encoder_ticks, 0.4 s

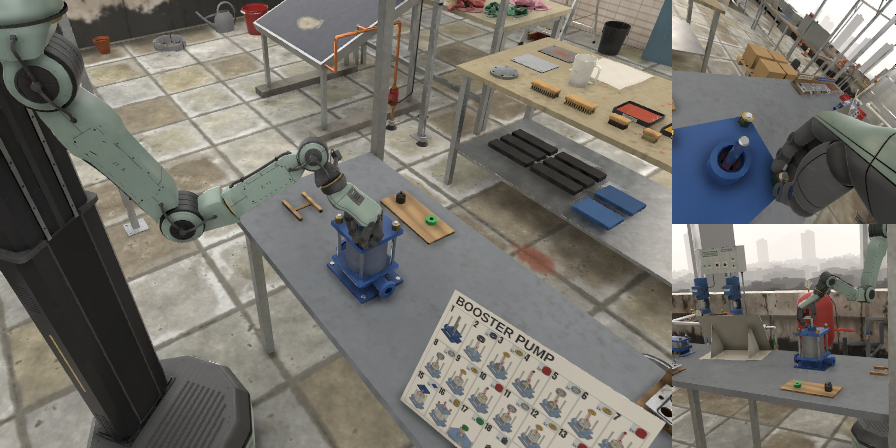R joints -33 19 99 -23 -88 35, 614 267 211, 1 0 -100, 99 -13 1, 8, tips 15 43 147, 31 70 149, 8 70 150, -13 50 69. Torso joints 822. Base. Camera 850 -624 1049, -25 72 -65, 95 33 0
1674,2262,3178,1785,1046,2446,8,15,43,147,31,70,149,8,70,150,-13,50,69,822,0,0,2048

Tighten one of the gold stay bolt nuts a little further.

1651,2286,3140,1721,998,2564,0,26,66,139,29,58,145,7,57,144,-13,51,68,822,0,0,2048
